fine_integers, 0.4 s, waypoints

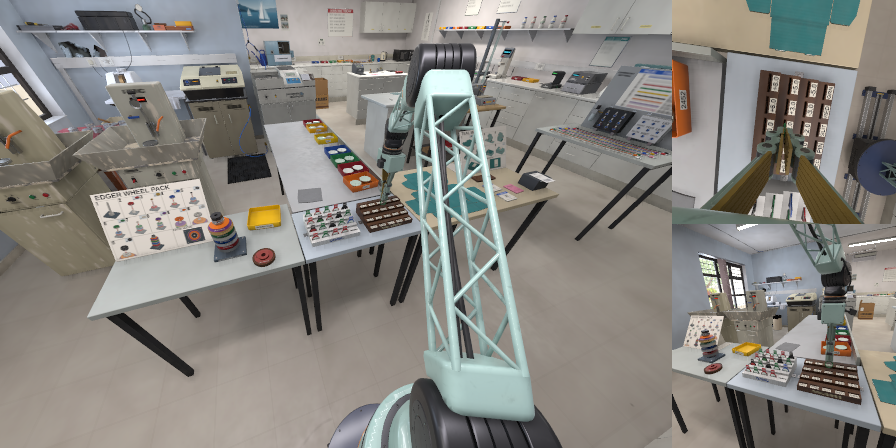R 913 -386 130, -1 1 -100, -100 0 1, 2. Camera 60 182 786, 72 -25 -65, -33 -94 0
91292,-38606,13042,-22138,22239,202,177

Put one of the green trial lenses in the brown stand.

91263,-38517,12633,-22160,22253,13,0
